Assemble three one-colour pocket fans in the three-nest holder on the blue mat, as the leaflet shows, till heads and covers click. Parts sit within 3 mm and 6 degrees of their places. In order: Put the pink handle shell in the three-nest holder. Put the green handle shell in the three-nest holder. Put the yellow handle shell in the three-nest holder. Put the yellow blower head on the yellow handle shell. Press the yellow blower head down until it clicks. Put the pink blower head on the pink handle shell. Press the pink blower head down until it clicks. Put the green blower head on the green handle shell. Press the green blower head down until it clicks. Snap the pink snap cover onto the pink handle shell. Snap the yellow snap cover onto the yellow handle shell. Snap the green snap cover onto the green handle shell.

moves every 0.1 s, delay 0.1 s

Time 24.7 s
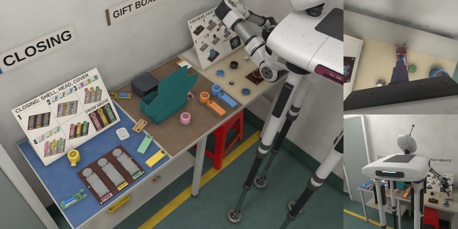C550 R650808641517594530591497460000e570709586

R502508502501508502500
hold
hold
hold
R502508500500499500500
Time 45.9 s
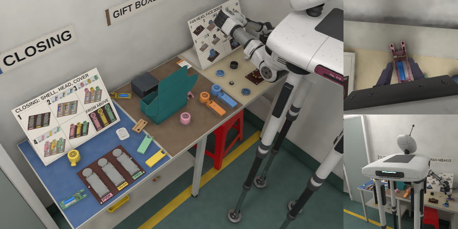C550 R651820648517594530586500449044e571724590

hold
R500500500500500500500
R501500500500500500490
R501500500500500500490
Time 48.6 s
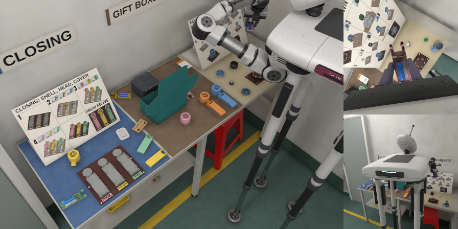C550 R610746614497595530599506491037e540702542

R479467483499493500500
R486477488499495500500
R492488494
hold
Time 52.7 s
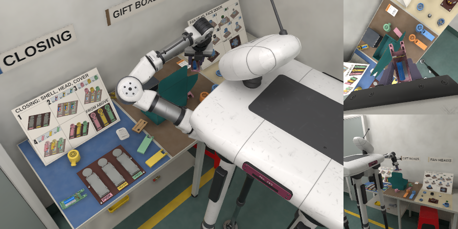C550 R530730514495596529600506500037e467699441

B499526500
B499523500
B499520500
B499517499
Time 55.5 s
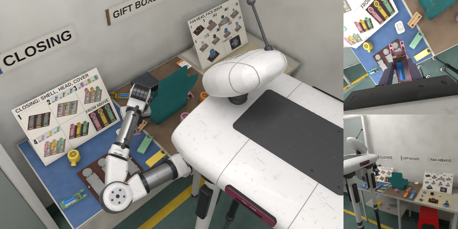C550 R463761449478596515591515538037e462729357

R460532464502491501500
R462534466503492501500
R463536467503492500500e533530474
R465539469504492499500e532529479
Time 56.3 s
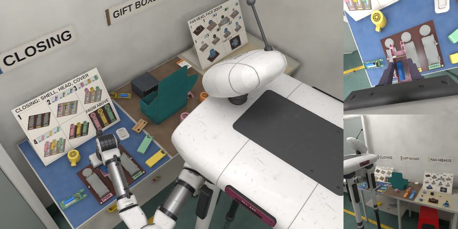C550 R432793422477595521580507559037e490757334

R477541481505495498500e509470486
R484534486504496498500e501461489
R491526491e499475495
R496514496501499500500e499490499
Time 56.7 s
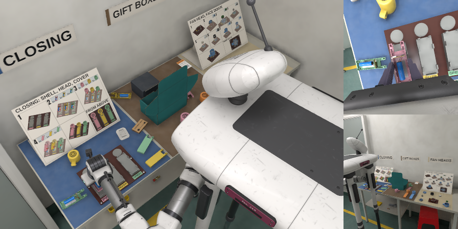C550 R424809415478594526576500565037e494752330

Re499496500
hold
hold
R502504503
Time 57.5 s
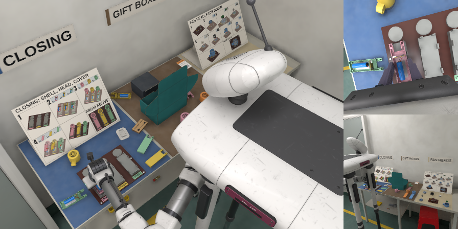C550 R425815416477594525575501566037e494750330

R501507500
hold
R500502500
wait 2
R500500500
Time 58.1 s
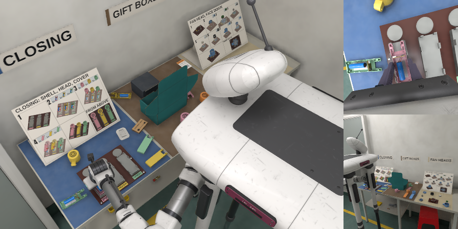C550 R425817416477594525575501566037e494752330

hold
hold
hold
R500500500500500500512
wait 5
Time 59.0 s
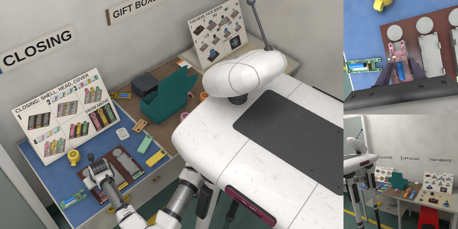C550 R425817416477594525575501566049e494751330

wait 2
R502488497500498500507
R502477494500494499500
R496478490499483497500
R489485488498471495500
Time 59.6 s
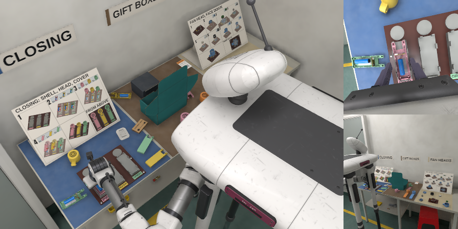C550 R425810414477594523570500571049e495749329

R484491488497464495500
R482495489497462496500
R481497490498461499500
R482499490498461501500e483500511
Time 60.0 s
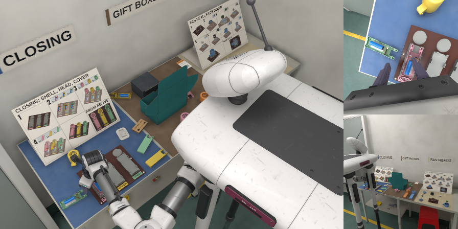C550 R418807409475597506525500597056e489746332

R482501490498462502500e483501512
R482502490499464503500e484501512
R482504490499466505500e485506513
R483506490498469505500e487509512
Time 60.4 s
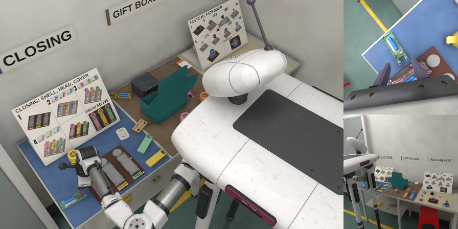C550 R410807404473596490470501595056e482747338

R486511492499478504500e490508510
R489514493499487503500
R494510496
R498503499500499501500
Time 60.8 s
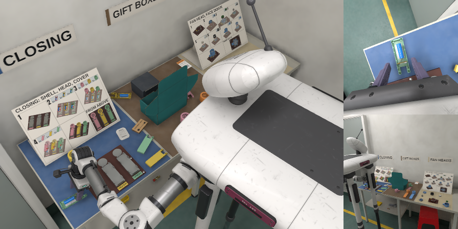C550 R405812401472594480444501583056e477750342

R500500500
hold
R500502500500500500492
R498509498500499500500
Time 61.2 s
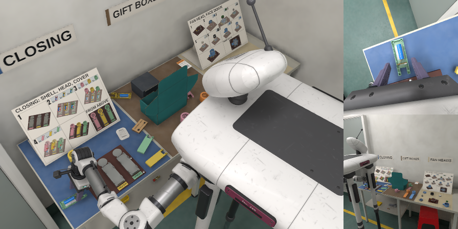C550 R404812401472594481444500583056e477751342

R495516497500499499500
R494518497
R496516497
R498510498
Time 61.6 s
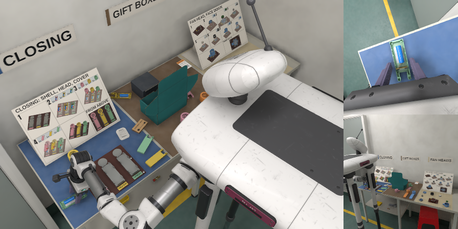C550 R403819400473594480443501582048e477754343

R499503499
hold
R500500500500500500460
R500500500500500500460
R500500500500500500460
hold
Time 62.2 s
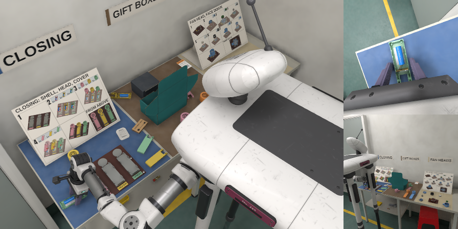C550 R402820400473594480443501582048e477755343

R500500500500500500462
hold
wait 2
R500487500
R503474501501498501500
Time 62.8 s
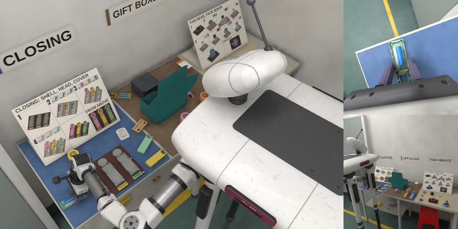C550 R402820400473594480443501582037e477755343

R512462505504492502500
R522459510508485503500
R534468516514477504500
R543482520518470505500e521518489
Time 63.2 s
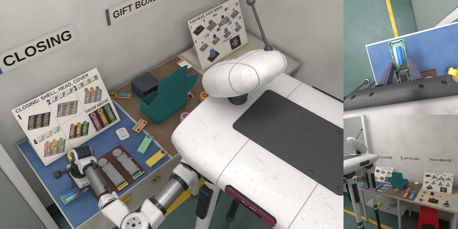C550 R407806402472594483434494575037e479751340

R547493523518467503500
R547498526516465500500e512526500
R545501530513464496500e496504504
R542502533509463492500e478476509
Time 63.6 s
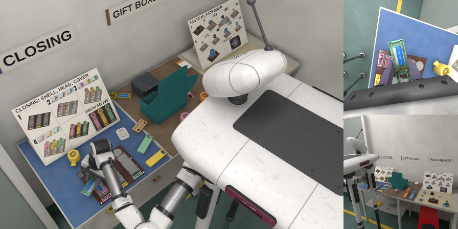C550 R426801411472596494409476533037e487761337

R538502536503464488500e461458519
R534501538498464486500e453459531
R531502538494465485500e451461544
R528504538491467484500e455472550
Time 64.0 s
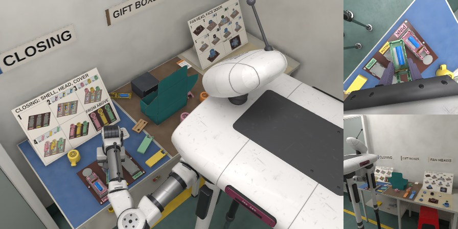C550 R443801426491599489403489480037e473747345

R525510536489470486500e462481550
R522518532489474488500e470489547
R514522520492483493500
R506522509496492497500
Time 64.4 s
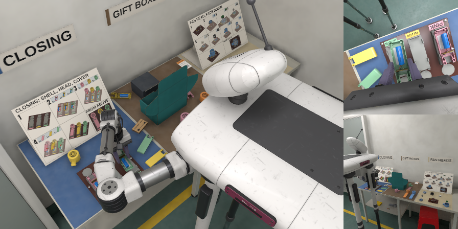C550 R454806440519595476420500440037e457738366

R502513503
R501505501
hold
hold
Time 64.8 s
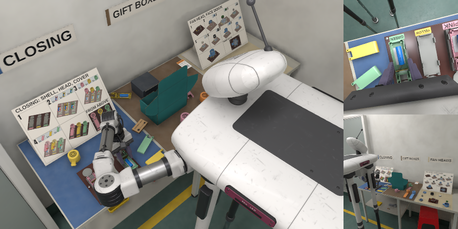C550 R456812443523594474425500434037e455741370

R499505499
R499511499
R500512499
R500510500
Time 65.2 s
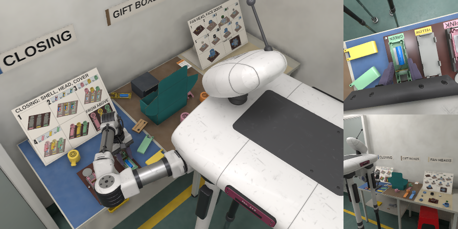C550 R455814443523594474424500435037e455743370

hold
R500502500
hold
hold
R500500500
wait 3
R500500500500500500512
hold
hold
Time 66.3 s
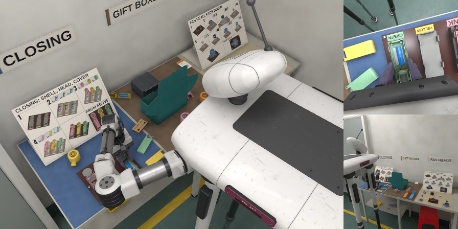C550 R455817442523594474424500435037e455744370

hold
hold
hold
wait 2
R497486503500500500507
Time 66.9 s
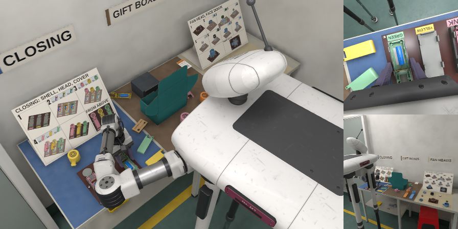C550 R455817442523594474424500435049e455744370

R494471507501501500508
R491458515503504500500
R489453525506508501500e493477513
R488455538510515504500
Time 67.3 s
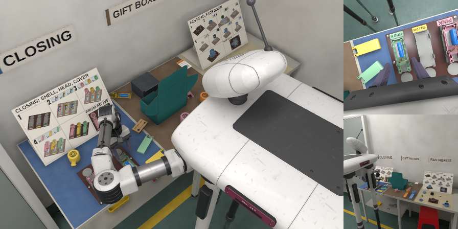C550 R452803447522595476422502438057e454740372

R489463549514523506500
R490475557517530509500
R491486561518534511500
R493495562516535513500e492500529
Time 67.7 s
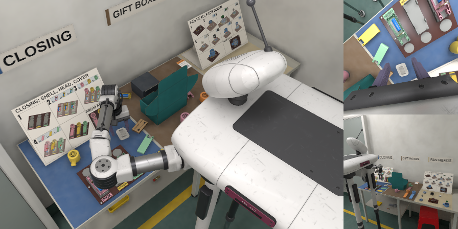C550 R448789469506600492404503471057e450734382

R493499563513536515500
R494500563509538515500
R495500564505539515500e494498543
R495500565501539515500e497491553
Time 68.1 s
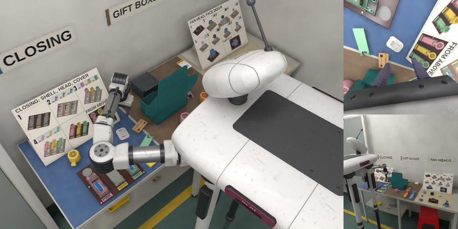C550 R445788496487598511404484524057e447734396

R496501565496538513500e500490558
R496501563491538511500e505492564
R496501562487538509500e512489570
R496506560485537506500e518496571
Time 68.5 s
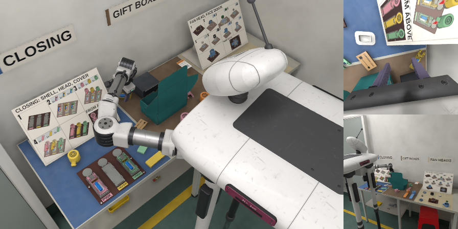C550 R444788523478597514437475573057e447730421

R495509558484535504500e525500572
R493520550485531503500e528507564
R491530542487526503500
R489539529491519502500
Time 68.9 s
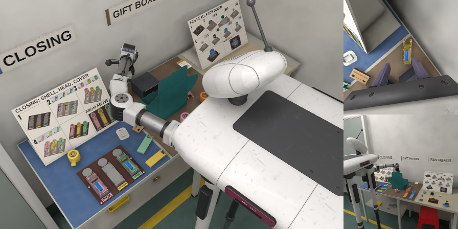C550 R442793546477597503480493598057e457730451

R489544517495512501500
R490539508498506501500
R492531502499502501500
R495518499
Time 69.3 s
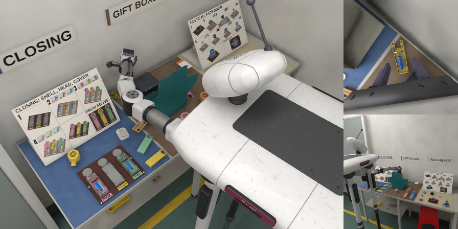C550 R438810554476597499496500600057e466740465

hold
hold
hold
R498509499500500500492
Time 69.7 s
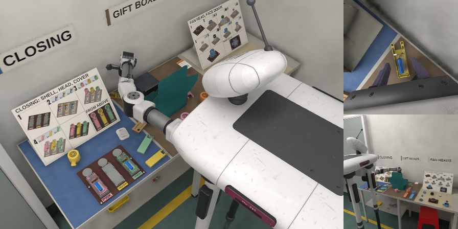C550 R437813553476597499496500600057e467742466

R497518498500499500500e502506503
R497520498
R497515499
R498509500
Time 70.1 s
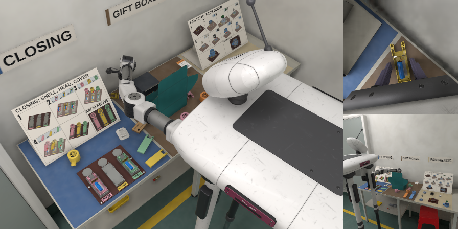C550 R436819553476597499495500600049e468744466

R499504500
hold
R500500500500500500460
R500499500500500500460
R500500500500500500460
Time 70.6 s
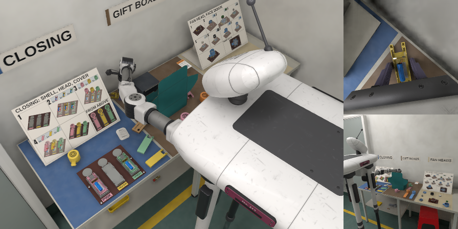C550 R436821553476597499495500600049e468746467

hold
R500500500500500500460
R500500500500500500490
R500500500500500500490
R500500500500500500490
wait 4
R500486500
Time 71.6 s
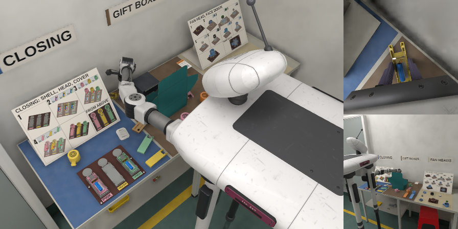C550 R436821553476597499495500600037e468746467

R500469500
R500452499
R500443497e492468494
R500438495500501499500e493464491
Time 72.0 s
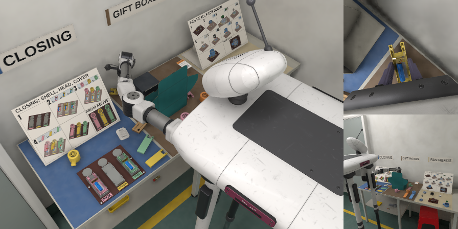C550 R436809553476597499495500600037e466740465

R500437492500502499500e492468488
R501438489500503500500e492469485
R500438485501503500500e491467480
R501442478501505500500e489469473
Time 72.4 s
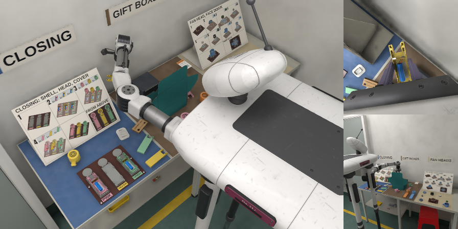C550 R436782549476597500498499600037e462725459

R501444471501507500500e487470466
R501453461502508500500e483475454
R501463452503510501500e481480443
R501478444503512501500e482486433
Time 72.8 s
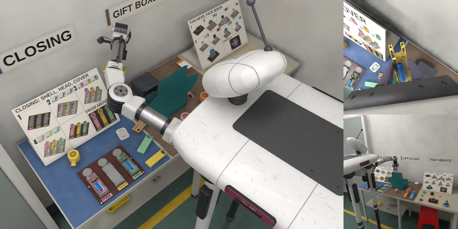C550 R436759537475597505507496600037e456713444

R502490439502513501500
R502497438502514501500
R502500437501514501500
R502501436501513501500e501507429
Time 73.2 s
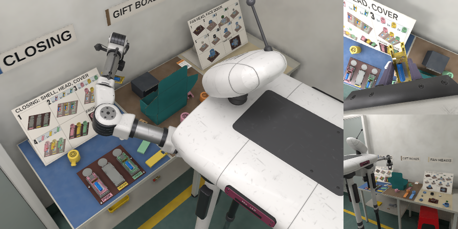C550 R437752512474596514526493596037e450710414

R502501436500513501500e507508430
R503501436499514500500e512510433
R503501436498513500500
R503501436498513500500
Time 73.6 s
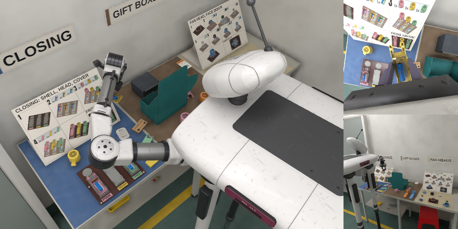C550 R438752485476595520545493589037e452713384

R503502436497513499500
R502506437496513499500e528518446
R502513440496512499500e531518450
R502525447497511499500
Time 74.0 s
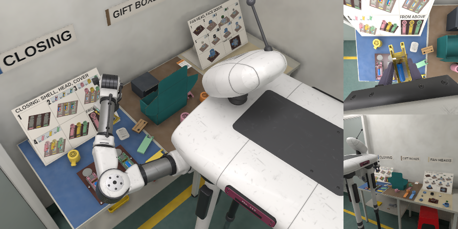C550 R439753457479596520561497579037e462721359

R502536455497509499500
R502544465497507499500
R501547473498506500500
R501549480499504500500e521527483
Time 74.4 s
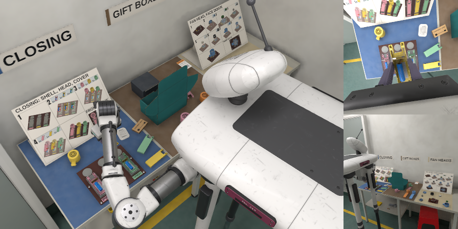C550 R439767438483597519572499570037e474734343

R501550486499503500500e517523488
R501549490e514524492
R501549493500501500500e513526494
R500547495500501500500
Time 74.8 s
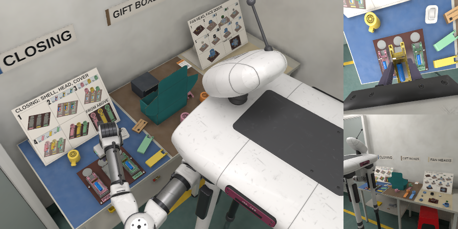C550 R440789431484597518575500566037e482745337

R500546496
R500539498
R501530500
R501516500
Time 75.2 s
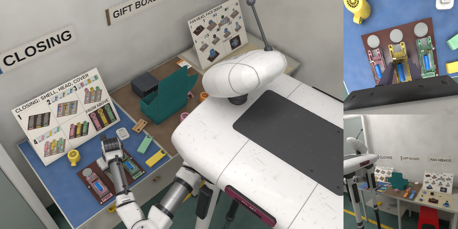C550 R440808429484597519576500565037e486755336

hold
hold
hold
hold
R499506500499499500500
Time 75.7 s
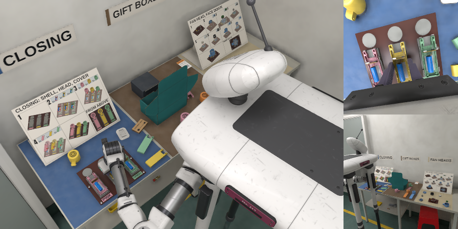C550 R440812429484597519576500566037e487757336

R499512500
R500513500499499500500
R501511500
R500506500
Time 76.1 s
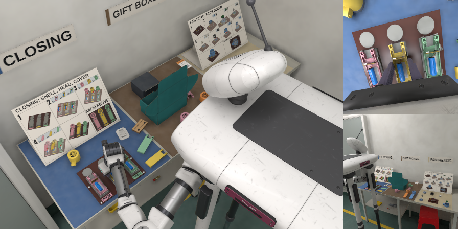C550 R440816429484597517575500566037e486759337

hold
hold
R500501500
R500500500500500500512
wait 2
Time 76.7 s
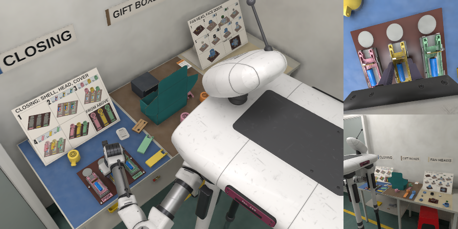C550 R440817430483597517575501567037e486759337

hold
hold
hold
R502487499500500500507
R503474502499501501521
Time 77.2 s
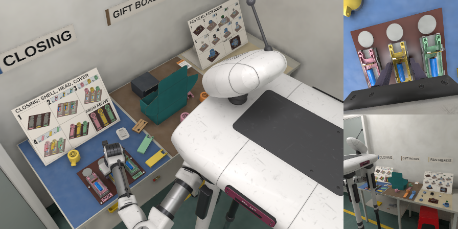C550 R440817430483597517575501567049e486759337

R501470519497503504500
R499473539496505507500
R496479553497506508500
R496483557498507507500
